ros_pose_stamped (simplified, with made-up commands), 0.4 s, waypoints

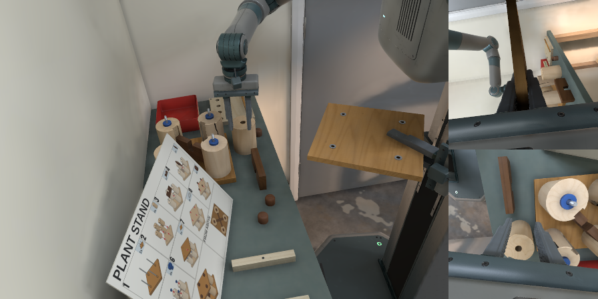R 466 -197 158, 0 0 -100, 100 -9 0, 46. L 79 -5 213, 55 -84 0, 0 0 -100, 15. Base. Camera 434 669 768, 8 -77 -63, -99 -1 -12
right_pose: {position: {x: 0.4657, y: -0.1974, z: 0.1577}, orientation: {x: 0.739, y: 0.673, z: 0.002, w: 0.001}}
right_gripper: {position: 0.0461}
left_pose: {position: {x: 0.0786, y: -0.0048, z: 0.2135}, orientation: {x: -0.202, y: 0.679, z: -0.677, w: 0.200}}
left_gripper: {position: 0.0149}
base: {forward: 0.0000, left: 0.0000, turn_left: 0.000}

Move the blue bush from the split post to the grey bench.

right_pose: {position: {x: 0.5710, y: -0.2937, z: 0.1961}, orientation: {x: 0.895, y: 0.445, z: 0.001, w: 0.001}}
left_pose: {position: {x: 0.0786, y: -0.0054, z: 0.2150}, orientation: {x: -0.198, y: 0.675, z: -0.680, w: 0.204}}
left_gripper: {position: 0.0000}
base: {forward: 0.0000, left: -0.0001, turn_left: 0.000}
